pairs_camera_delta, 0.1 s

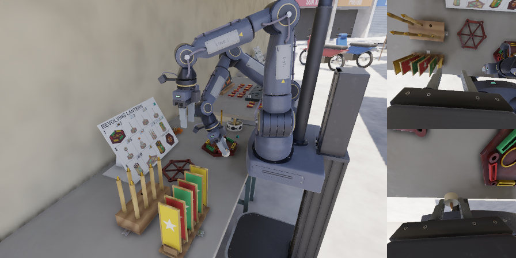R 149 99 1038, 47 85 25, 28 -41 87, 34. L -21 -28 784, 2 90 43, 43 -40 81, 46. Base. Camera 1460, -2 -90 -43

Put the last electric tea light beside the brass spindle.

R: position x=-5 y=-22 z=+34 rotation rx=+0.3 ry=-8.5 rz=-4.3 grip=-34 | L: position x=+0 y=+0 z=+0 | base forward=+0 left=+0 turn_left=+0.0
